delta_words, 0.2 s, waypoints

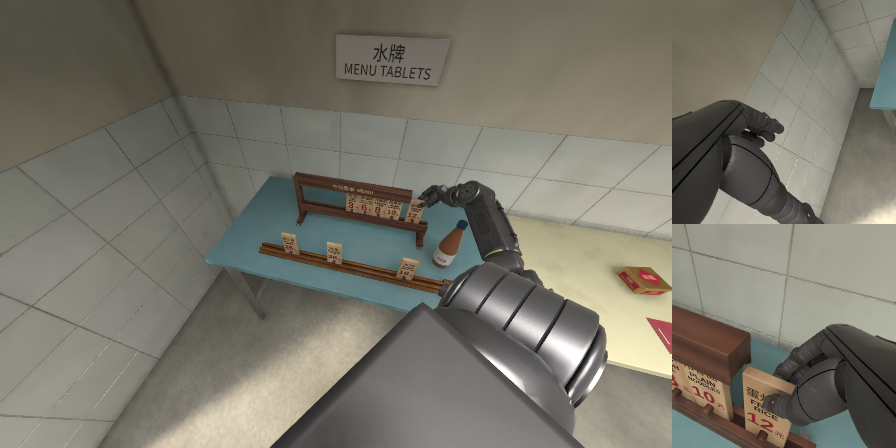R 301 536 601, -54 83 14, 19 -4 98, 6, tips 14 29 105, 18 48 106, 4 47 106, -10 46 102, -23 42 91. L -434 127 64, 0 100 0, 62 0 -78, 81, tips 13 10 103, 18 -89 104, 3 -90 105, -11 -90 102, -24 -88 86. Base. Head -39 47. Camera 718, 0 73 68, 100 0 0

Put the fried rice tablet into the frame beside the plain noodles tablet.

R left 7 down 1 away 2 close 6t500513496i499492497m500496498r500499500l500500500 L right 0 tipaway 0 B500500500
